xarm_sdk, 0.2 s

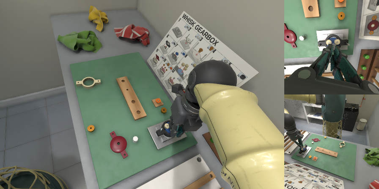R 749 -344 933, 0 0 -100, 75 -66 0, 6. Base. Camera 498 -362 1361, 49 35 -80, 70 -71 12
arm.set_servo_cartesian([749.5, -343.8, 933.5, 179.9, -0.1, 48.7])
arm.set_gripper_position(49)
base.move(0.0, 0.0, 0.0)

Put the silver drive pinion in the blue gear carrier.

arm.set_servo_cartesian([749.6, -343.9, 931.4, 179.9, -0.1, 48.7])
arm.set_gripper_position(0)
